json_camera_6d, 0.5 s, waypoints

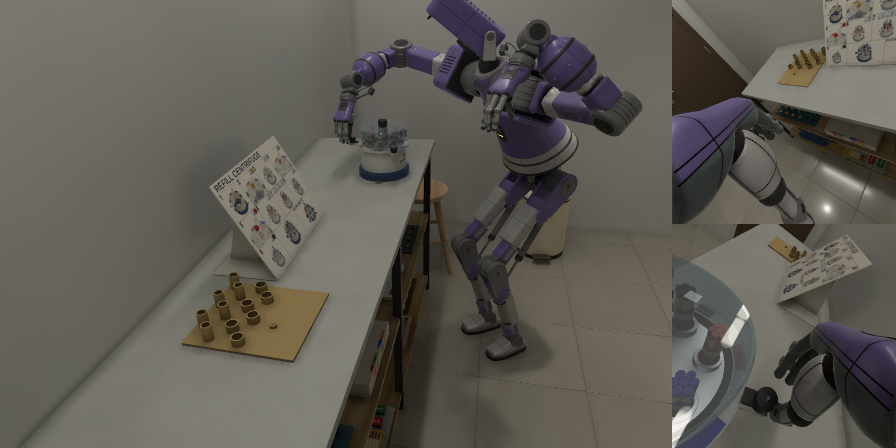R 44 -327 1945, 7 89 46, -42 44 -79, 29, tips 11 23 125, 24 67 125, 6 67 125, -10 40 65. L 428 -272 1330, 7 89 45, 75 -35 56, 96, tips 15 12 123, 21 -106 124, 4 -106 125, -13 -107 122. Base. Camera 731, -7 -89 -45
{"right": {"position": [0.044, -0.327, 1.945], "rotation": [0.904, 0.134, -0.407, -0.422, 0.441, -0.792], "gripper": 0.029, "thumb": [0.011, 0.023, 0.125], "index": [0.024, 0.067, 0.125], "middle": [0.006, 0.067, 0.125], "ring": [-0.010, 0.040, 0.065]}, "left": {"position": [0.428, -0.272, 1.330], "rotation": [-0.655, -0.298, 0.694, 0.752, -0.348, 0.560], "gripper": 0.096, "thumb": [0.015, 0.012, 0.123], "index": [0.021, -0.106, 0.124], "middle": [0.004, -0.106, 0.125], "ring": [-0.013, -0.107, 0.122]}, "base": [0.000, 0.000, 0.000]}

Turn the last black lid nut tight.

{"right": {"position": [0.049, -0.344, 1.977], "rotation": [0.903, 0.133, -0.409, -0.424, 0.438, -0.793], "gripper": 0.026, "thumb": [0.016, 0.026, 0.124], "index": [0.024, 0.068, 0.125], "middle": [0.006, 0.068, 0.125], "ring": [-0.010, 0.040, 0.065]}, "left": {"position": [0.429, -0.272, 1.330], "rotation": [-0.655, -0.299, 0.694, 0.752, -0.348, 0.560], "gripper": 0.096, "thumb": [0.015, 0.012, 0.123], "index": [0.021, -0.106, 0.124], "middle": [0.004, -0.106, 0.125], "ring": [-0.013, -0.107, 0.122]}, "base": [0.000, 0.000, 0.001]}
